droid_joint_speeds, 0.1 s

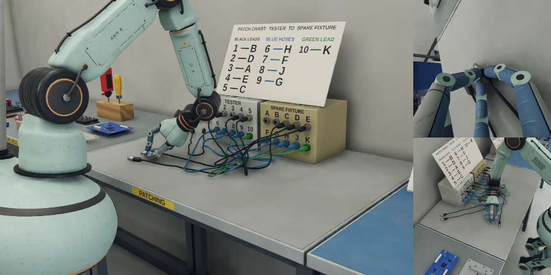R joints 5 39 115 54 62 18, 340 148 21, -29 73 -62, 23 -57 -79, 8, tips 0 -10 147, 13 5 145, -11 5 143. Torso joints 272. Base. Camera -468 -923 415, 68 69 -26, 70 -71 -4

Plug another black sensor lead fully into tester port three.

[0.03, -0.27, 0.03, -0.12, 0.15, 0.21, 1.00, 0.000, -0.032, 0.007, 0.000, 0.000, 0.000, 0.000, 0.000, 0.000, 0.000, 0.000, 0.000, 0.00]
